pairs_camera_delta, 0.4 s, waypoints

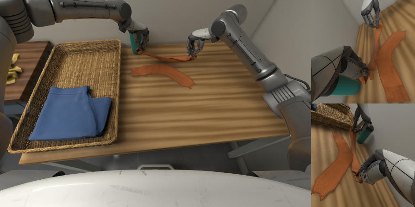R 194 -261 702, 0 52 85, -73 -58 35, 0, tips 18 46 132, 25 61 135, 6 60 135, -11 56 131. L -72 -307 731, 1 52 85, -89 40 -24, 0, tips 17 -41 136, 24 -55 136, 7 -54 136, -11 -52 131. Base. Head 0 58. Camera 1362, 0 -52 -85

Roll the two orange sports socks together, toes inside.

R: position x=+0 y=+9 z=+14 thumb thumb_x=+0 thumb_y=+10 thumb_z=-4 index index_x=-1 index_y=-8 index_z=-3 middle middle_x=+0 middle_y=-3 middle_z=-1 ring ring_x=+0 ring_y=+0 ring_z=+0 | L: position x=+0 y=+7 z=+13 rotation rx=-0.1 ry=-0.4 rz=+0.3 thumb thumb_x=+3 thumb_y=-22 thumb_z=-8 index index_x=-3 index_y=+13 index_z=-5 middle middle_x=-1 middle_y=+7 middle_z=-3 ring ring_x=+0 ring_y=+0 ring_z=+0 | base forward=+0 left=+0 turn_left=+0.0
